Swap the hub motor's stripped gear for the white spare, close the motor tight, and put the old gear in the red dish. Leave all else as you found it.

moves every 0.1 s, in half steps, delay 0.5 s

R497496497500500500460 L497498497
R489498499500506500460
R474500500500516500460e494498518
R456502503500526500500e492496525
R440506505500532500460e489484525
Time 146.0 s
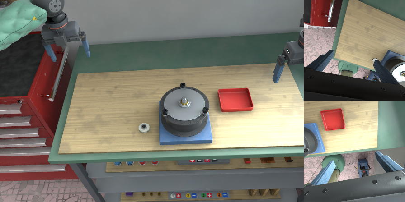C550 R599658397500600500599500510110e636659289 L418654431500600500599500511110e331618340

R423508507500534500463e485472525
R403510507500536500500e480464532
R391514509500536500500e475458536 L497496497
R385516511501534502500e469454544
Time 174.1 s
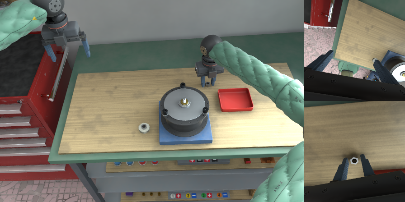C550 R546727457500600500599500515033e605659345 L418654431500600500599500511110e331618340

R482412478500546500500e486468501
R472404466500546500500e489466496
R458406449500546500500e491462492
R445410434500548500500e494462487
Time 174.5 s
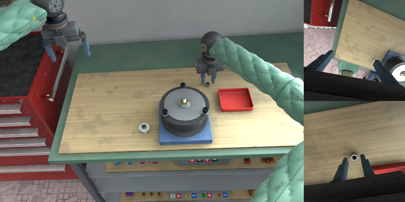C550 R545722457501600500600499505033e605658344 L418654431500600500599500511110e331618340

R438424421500548500500e496466485
R430438412500548500500e496468485
R425452409500546500500e494468487
R423464406500546500500e494472489
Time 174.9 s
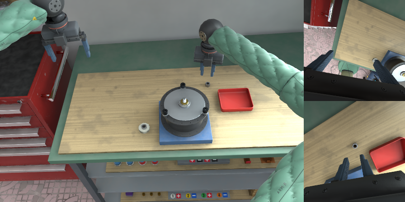C550 R542705453500600500596500471030e605650341 L418654431500600500599500511110e331618340

R420474403498548501500e492474491
R423484403498546501500e491476495
R427494408498546501500e487476497
R429502413498548501500e484474500
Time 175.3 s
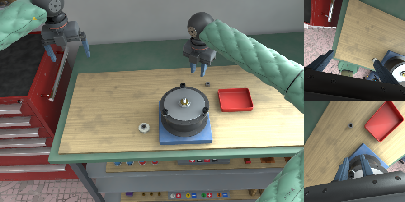C550 R531690439500600500582500442030e606641335 L418654431500600500599500511110e331618340

R440512427500548500500
R454516444500544500500
R468522461498540501500
R482522478498532501500
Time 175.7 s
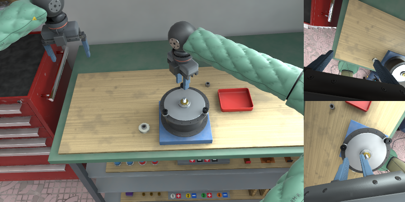C550 R513683416501600501553500415030e606634330 L418654431500600500599500511110e331618340

R490514488500518500500
hold
R497496497
hold
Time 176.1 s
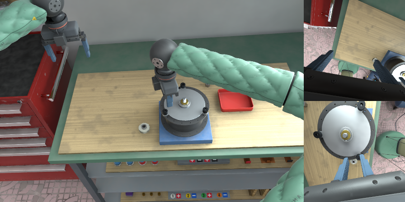C550 R501685401501600501523500403030e604629329 L418654431500600500599500511110e331618340

R499498498500502500500
R499508498500512500500
R499518498500520500500e492500509
R499524498500514500500e493502511
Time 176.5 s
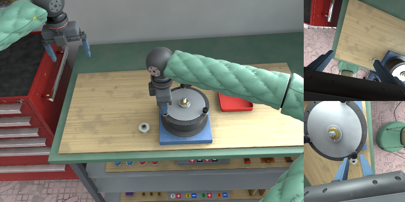C550 R498689397501600500504500400030e604629329 L419654431500600500599500511110e332618340

R497522497
R497516497
R499508498
R499502498
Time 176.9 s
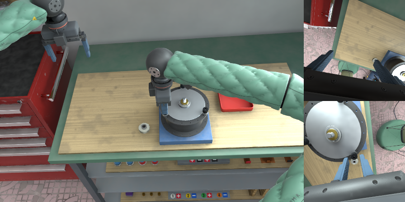C550 R498690397501600500501500400030e604629329 L418654431500600500599500511110e331618340

hold
R497496497500502500470
hold
hold
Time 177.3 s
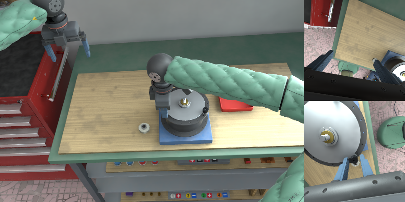C550 R498695397501600500494500400030e604629329 L418654431500600500599500511110e331618340

hold
R499496498500492500500
R499496498500452500500
R499496498500412500500e502526519
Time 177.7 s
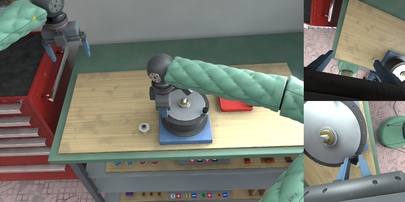C550 R498696397501600500494500400024e604630330 L418654431500600500599500511110e331618340

R499496498500392500500
R499496498500388500500e502528519
R499496498500388500500
R499496498500392500500e501530520
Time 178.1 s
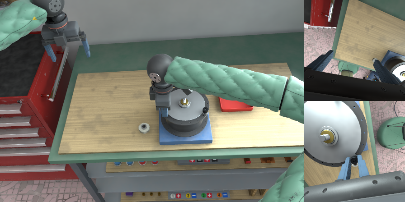C550 R498696397501600500500500400019e604630330 L418654431500600500599500511110e331618340

R499496498500392500500
R499496498500390500500e497524518
R499496498499392498500
R499496498499392498500e497524518
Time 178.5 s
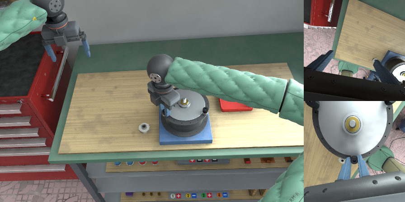C550 R498696397501600500573500431019e605636332 L418654431500600500599500511110e331618340

R499496498499390498500
R499496498500388500500e497524518
R497496497500392500500
R497496497500392500500e496522517
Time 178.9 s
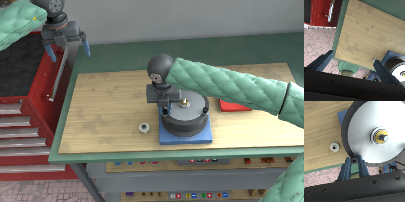C550 R498696397500600501600500508019e607641334 L418654431500600500599500511110e331618340

R496496498500388500500
R497496497499388498500e496520517
R497496497499388498500
R497496497500390500500e494520515
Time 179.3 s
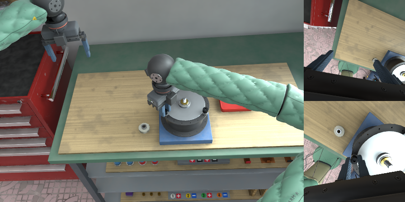C550 R498696397500600500562500579019e608646336 L418654431500600500599500511110e331618340

R497496497500392500500
R497496497499388498500e494520515
R497496497499390498500
R497496497499390498500e494520515
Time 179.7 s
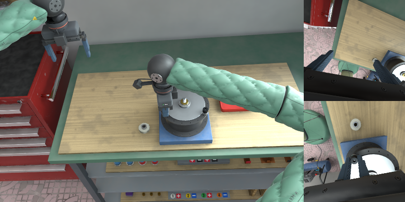C550 R498696397500600500482500598019e608651338 L418654431500600500599500511110e331618340

R497496497499390498500
R497496497499390498500e494520515
R497496497499390498500
R497496497500406500510e495516512
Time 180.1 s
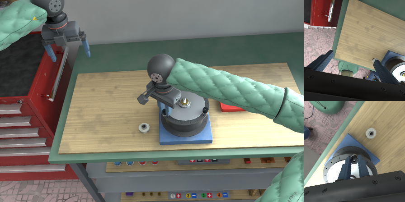C550 R498696398500600501415500552019e609655339 L418654431500600500599500511110e331618340

R497496497500484500506
R499498496500566500500e494490502
R497498497500604500500
R499496498500608500500e494488502
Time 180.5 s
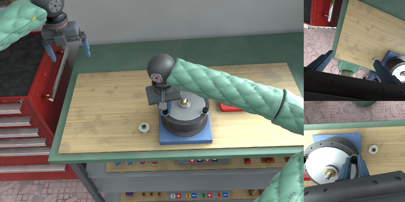C550 R498696398500600500404500472019e609658341 L418654431500600500599500511110e331618340

R499496498500608500500
R499498498500608500500e496488501
R499496498500610500500
R497496497500608500500e493484501
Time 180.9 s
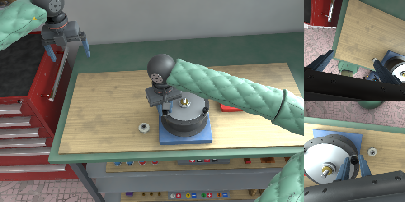C550 R498696397500600500405500468025e609659341 L418654431500600500599500511110e331618340

R497496497500610500500
R497496497500610500500e493482501
R499498498500608500500
R499496498502608499500e493482501
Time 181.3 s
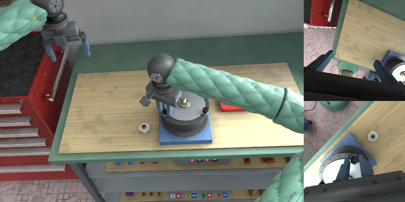C550 R498696398500600500418500557025e609655340 L418654431500600500599500511110e331618340

R499498498502610499500
R497494497500610500500e490482500
R497496497500610500500
R497496497500608500500e488480502
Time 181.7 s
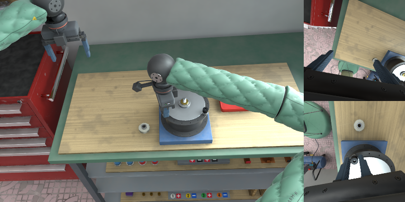C550 R498695397500600500487500599025e608651338 L418654431500600500599500511110e331618340

R497498497500610500500
R500496497500608500500e492480499
R499496498500608500500
R497496497502610499500e490480500
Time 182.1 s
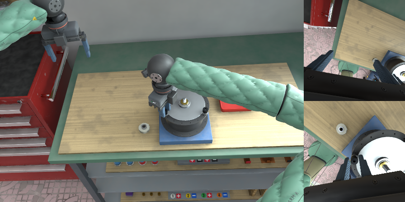C550 R498696397500600500565500576025e608647336 L418654431500600500599500511110e331618340

R497498497502612499500
R497496497501608502500e489480499
R499496498501610502500
R499496498502608499500e486472499
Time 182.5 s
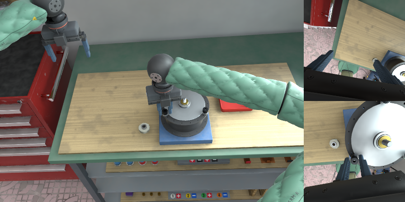C550 R498696397500600500600500504025e607642335 L418654431500600500599500511110e331618340

R497496497500610500500
R497496497500600500500e485474497
R499498498500564500500
hold
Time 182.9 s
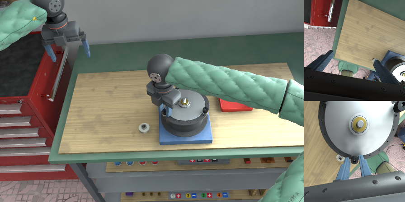C550 R498696397500600500570500428025e606637332 L418654431500600500599500511110e331618340

hold
hold
R499496496500454500475
R497496497500408500500e502528522
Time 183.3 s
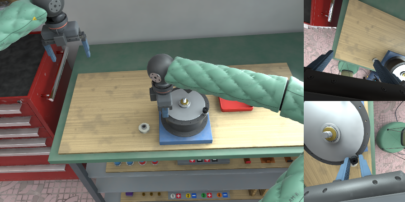C550 R498696397500600500500500400025e604631330 L418654431500600500599500511110e331618340

R499496498500394500500
R499496498500392500500e501528520
R497498497500392500500
R497496497500390500500e498526520
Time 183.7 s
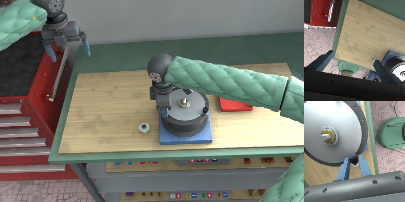C550 R498696397500600500502500400025e604630330 L418654431500600500599500511110e332618340

R497496497500392500500
R497496497500390500500e500526518
R497496497500390500500
R497496497500390500500e498524517
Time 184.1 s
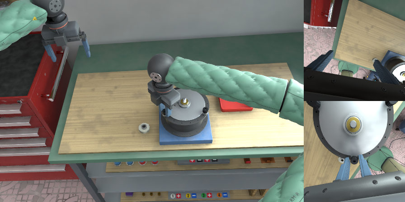C550 R498696397500600500574500433021e606636332 L418654431500600500599500511110e331618340

R497496497500390500500
R497496497500390500500e497526518
R497496497500390500500
R497496497500392500500e497522515
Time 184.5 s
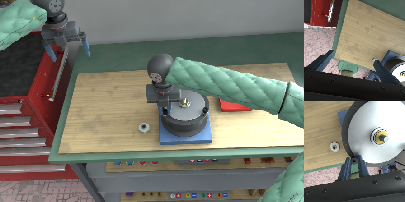C550 R498696397500600500600500509018e607641334 L418654431500600500599500511110e331618340

R497496497500390500500
R497496497499390498500e496520517
R497496497499392498500
R497496497500390500500e496520514
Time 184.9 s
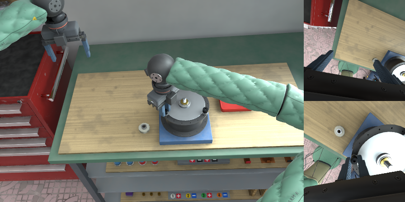C550 R498695397500600500568500573018e608647336 L418654431500600500599500511110e331618340

R497496497500390500500
R497496497500388500500e496520514
R497496497500390500500
R497496497499392498500e494520515
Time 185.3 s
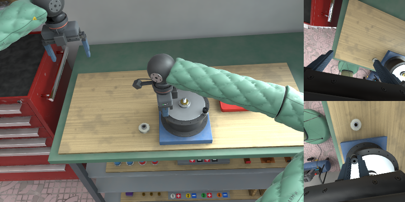C550 R498695397500600500492500600018e608651338 L418654431500600500599500511110e331618340

R497496497499390498500
R497496497500390500500e496522514
R497496497500390500500
R497496497499406498510e493514514
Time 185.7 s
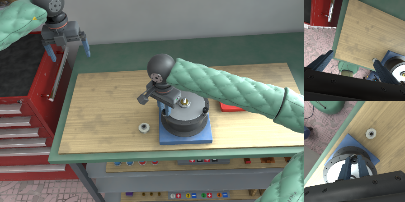C550 R498695397500600500415500552018e609655339 L418654431500600500599500511110e331618340

R497496497499482498506
R497496497500564500500e497494503
R499498498500604500500
R499498498500610500500e497488500
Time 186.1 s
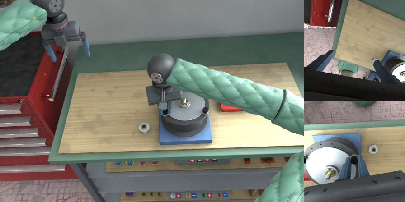C550 R498695397500600501404500472018e609659341 L418654431500600500599500511110e331618340

R499498498500608500500
R499496498502608499500e494482499
R499496498502608499500
R497494497500612500500e494484499
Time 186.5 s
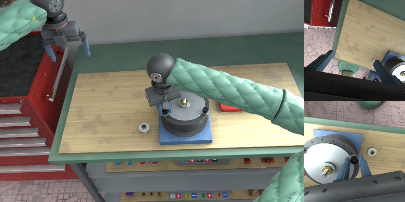C550 R498695397500600500405500468024e609659341 L418654431500600500599500511110e331618340

R497496497500610500500
R497498497500610500500e493484501
R499498498500608500500
R499496498502610499500e493482501
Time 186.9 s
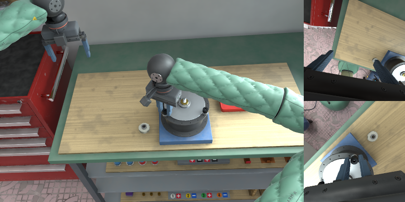C550 R498695398501600500418500557024e608655340 L418654431500600500599500511110e331618340

R497496497502608499500
R497494497500610500500e493482501
R497498497500608500500
R497496497502610499500e492480499
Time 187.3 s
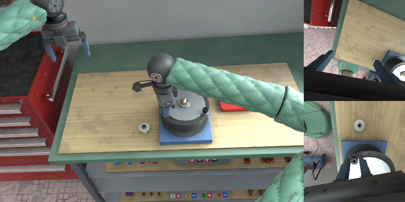C550 R498696397500600500488500599024e608651338 L418654431500600500599500511110e331618340

R499498498500608500500
R499496498501610502500e490478498
R499496498500608500500
R497494497500612500500
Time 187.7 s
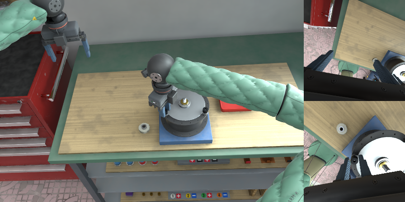C550 R498695397500600500565500576024e608647337 L418654431500600500599500511110e331618340

R497496497502610499500e489478499
R497496497502608499500
R497496497500610500500e487474497
R500498497500610500500
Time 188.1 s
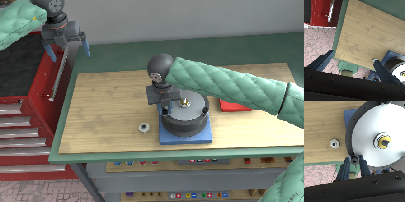C550 R498696398500600500599500514024e607642335 L418654431500600500599500511110e331618340

R499496498502610499500e487474497
R499498498502594499476
R497496497500516500500
R497496497501434502500e500520516
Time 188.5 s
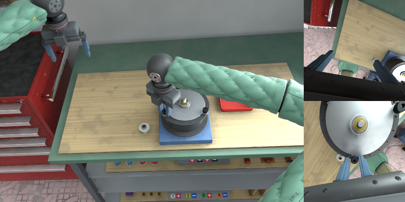C550 R498695397501600500570500429024e606637333 L418654431500600500599500511110e331618340

R499496498500396500500
R499496498500390500500e501528520
R499496498500388500500
R499496498500390500500e501530520
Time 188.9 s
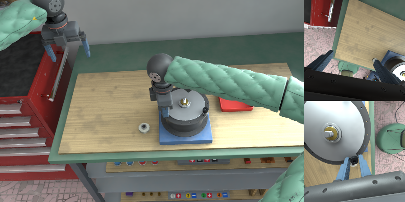C550 R498695397501600500508500400024e604631330 L418654431500600500599500511110e331618340

R499496498500392500500
R499496498500390500500e498528520
R499496498500390500500e496520517
R499496498500388500500
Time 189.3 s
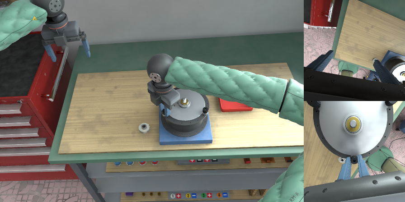C550 R498695397500600500566500425018e606636332 L418654431500600500599500511110e331618340

R499496498499390498500e495524519
R499496498499392498500
R496496498500390500500e497524518
R496496498500390500500
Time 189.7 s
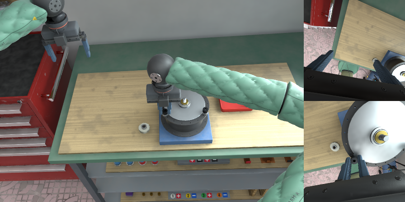C550 R498695397500600500600500509018e607642334 L418654431500600500599500511110e331618340

R497496497500390500500e496524517
R497496497500390500500e496520514
R497496497499390498500
R497496497499390498500e496522517
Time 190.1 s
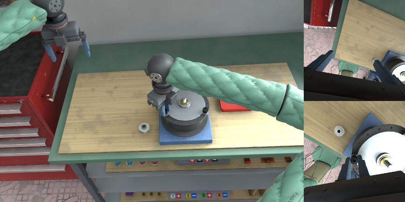C550 R498695397501600500568500573018e608647336 L418654431500600500599500511110e331618340

R497496497497390500500
R497496497497392500500e494520515
R497496497500392500500
R497498497500392500500e496520514
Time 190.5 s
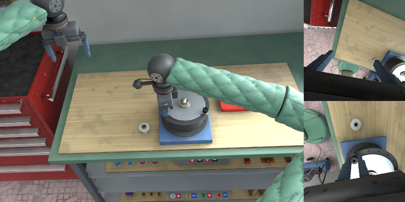C550 R498695397500600501482499598018e608651338 L418654431500600500599500511110e331618340

R497498497500390500500
R497498497500390500500e497522513
R497498497499388498500
R497498497499396498500e493516514
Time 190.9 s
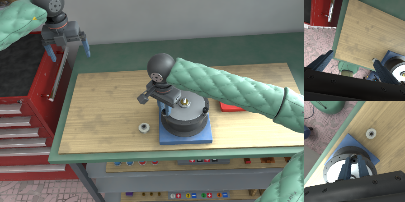C550 R498695398500600500415500553018e608655339 L418654431500600500599500511110e331618340

R497498497500440500500
R499498496500478500500
hold
hold
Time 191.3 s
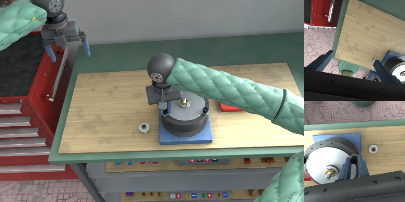C550 R498695398500600501402500483018e609659341 L418654431500600500599500511110e331618340

R497498497500548500510
R497498497500594500506e493488504
R497498497500608500500
R497496497500608500500e494488502
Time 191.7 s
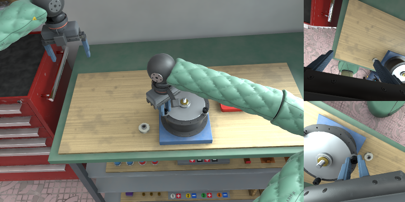C550 R498695398500600501422500437018e609661341 L418654431500600500599500511110e331618340

R499496498500610500500
R499496498500612500500e494484499
R499496498500610500500
R497494497500610500500e493482501
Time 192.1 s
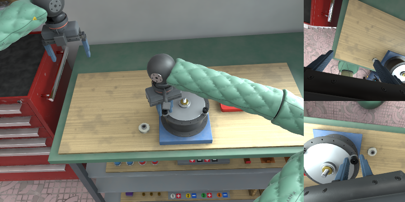C550 R498695397500600500403500478027e609659341 L418654431500600500599500511110e331618340

R497496497500610500500
R497496497502610499500e493482501
R499498498502608499500
R499496498500608500500e493484501
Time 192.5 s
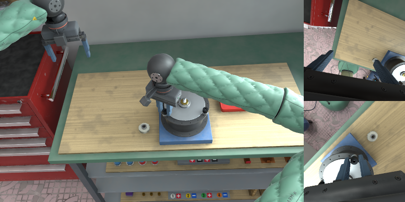C550 R498695397500600500418500557024e608656340 L418654431500600500599500511110e331618340

R499498498500610500500
R497496497500608500500e493484501
R499498496500606500500
R497494497502608499500e492480499
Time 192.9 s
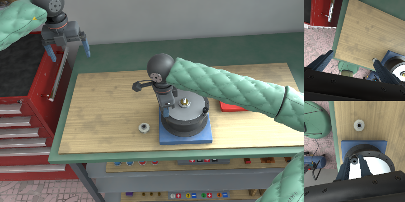C550 R498695397500600500488500599024e608651338 L418654431500600500599500511110e331618340

R497496497500612500500
R499496498500610500500e492480499
R499498498500608500500
R497496497502610499500e490480500
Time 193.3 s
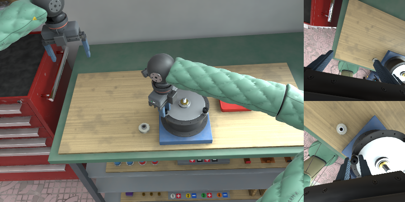C550 R498695397500600500564500576024e608647337 L418654431500600500599500511110e331618340

R497496497502612499500e489476499
R499496498501610502500
R499496498501606502500e489478499
R500498497500610500500
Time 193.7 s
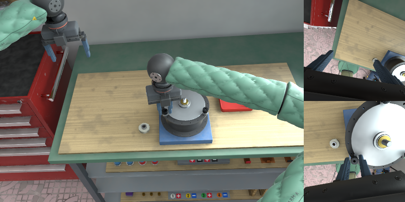C550 R498695397500600500600500504024e607643335 L418654431500600500599500511110e331618340

R497496497502610499500e483472498
R497496497500592500476
R497494497500516500500
R499496498500436500500e498518517
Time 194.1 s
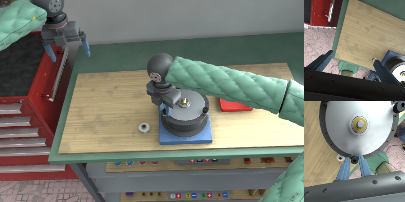C550 R498695397500600500569500428024e606638333 L418654431500600500599500511110e331618340

R499498498500396500500
R499498498500388500500e501528520
R499498498500388500500
R499498498500390500500e501528520
